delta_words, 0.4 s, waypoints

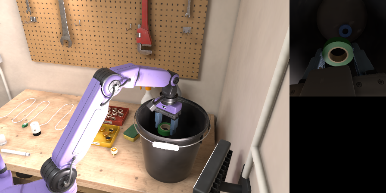R 85 599 746, -4 100 -5, 78 0 -62, 60. Camera 796, 0 52 85, 100 0 0

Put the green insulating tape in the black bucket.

R right 36 down 110 away 14 cw 1 close 10
